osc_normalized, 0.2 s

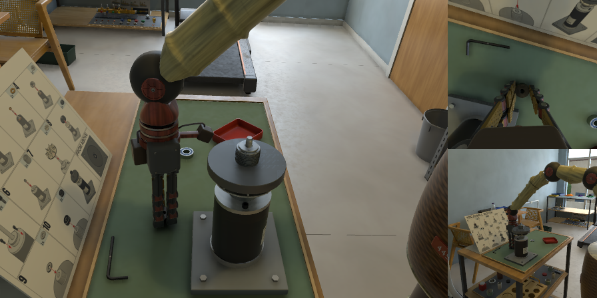R 712 -210 32, 0 0 -100, 5 -100 0, 32. Base. Camera 790 340 568, -27 -77 -57, -95 29 6

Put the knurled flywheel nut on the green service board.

[0.004, 0.000, 0.007, 0.007, -0.009, -0.001, 0.31, 0.000, 0.000, 0.000]
